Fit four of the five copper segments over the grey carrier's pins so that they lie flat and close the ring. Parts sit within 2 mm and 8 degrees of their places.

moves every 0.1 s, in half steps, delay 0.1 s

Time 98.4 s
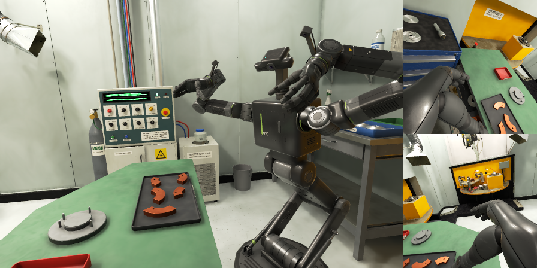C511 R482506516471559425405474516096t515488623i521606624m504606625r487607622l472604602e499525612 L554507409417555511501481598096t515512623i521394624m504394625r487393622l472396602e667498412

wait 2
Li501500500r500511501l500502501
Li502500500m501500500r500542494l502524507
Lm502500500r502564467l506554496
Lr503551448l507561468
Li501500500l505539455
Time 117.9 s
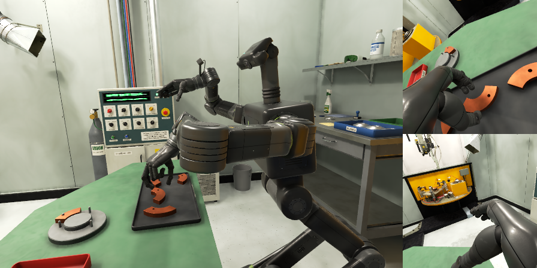C511 R462506509441559445421474556096t515488623i521606624m504606625r487607622l472604602e519525589 L461577429500600499594500534042t515482624i524425625m506424625r490460566l479461559e500527360

L503540496
L501534496t500498500i500502500m500502500
L502524498t500493500i500508500m500508500
L502512500t500489500i500511500m500511500
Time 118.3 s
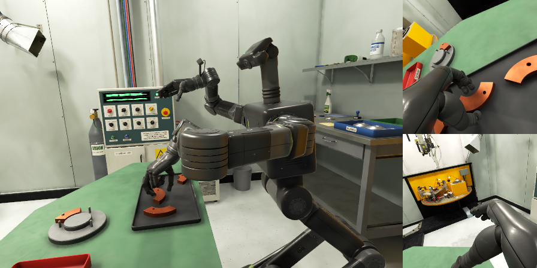C511 R462506509441559445421474556096t515488623i521606624m504606625r487607622l472604602e519525589 L462583429501600500595499533042t515482624i524425625m506424625r490460566l479461559e501531359

L502504500t500490500i500511500m500512500
Lt500494501i500501500m500501500
Lt501496499i499501499m500501498r500500499
Lt501489496i499504498m500504497r500500497l500500497
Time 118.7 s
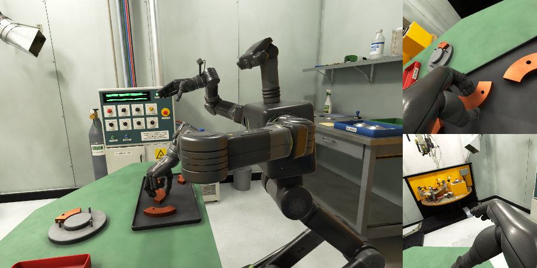C511 R462506509441559445421474556096t515488623i521606624m504606625r487607622l472604602e519525589 L461585429501600500594499533027t515475625i524433626m507433626r490460566l479461559e500532359

Lt502485495i499507498m499508497l501500497
Lr500500497
Lt502485496i499508498m499509497r500500497l501499498
L502486498500498500500l501500498
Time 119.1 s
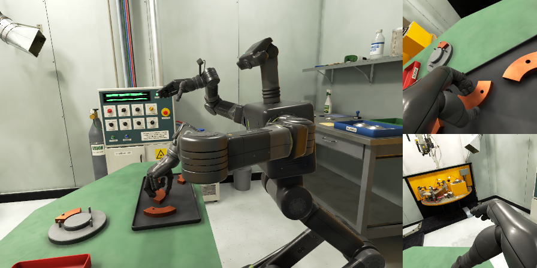C511 R462506509441559445421474556096t515488623i521606624m504606625r487607622l472604602e519525589 L461585429501600500595499533026t515474624i523432625m506432625r490460563l479461556e500532359

L501466496500494500500m500508498r500500497l500500498e499476504
L486446488500486502500t501485496r500500497l500500498
L465436475500478502500
L440444457500472500500r500499497l500499498
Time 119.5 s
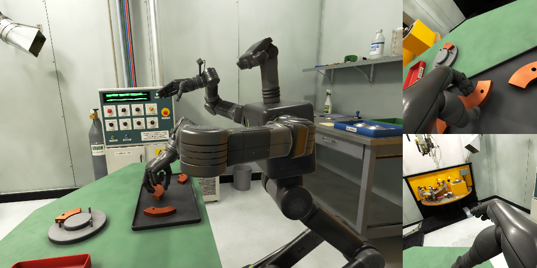C511 R462506509441559445421474556096t515488623i521606624m504606625r487607622l472604602e519525589 L460579427500600500592500538026t515474624i523433625m506433625r490460559l479460554e500529359

L418462443500470500500
L403482433500470500500e500494502
L399490430500470502500r499499499l500499499e495498507
L400496428500468502500e490500515
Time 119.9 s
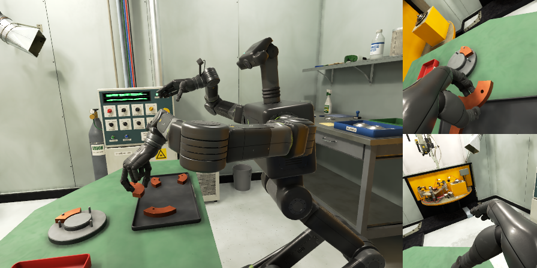C511 R462506509441559445421474556096t515488623i521606624m504606625r487607622l472604602e519525589 L446574418501600500585499553026t515474624i523433625m506433625r490459557l479459552e501526359

L401502431500468502500e485504522
L409508436500470502500t500485496r500498499
L425512446500470502500
L445514461500472502500
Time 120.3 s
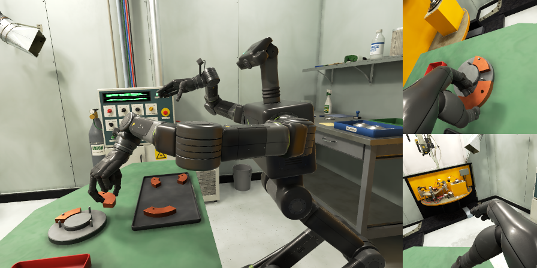C511 R462506509441559445421474556096t515488623i521606624m504606625r487607622l472604602e519525589 L425575404501600501570499571026t515474624i523433625m506433625r490458556l478458551e498527363

L467508477498476502500
L485502490497484504500
hold
hold
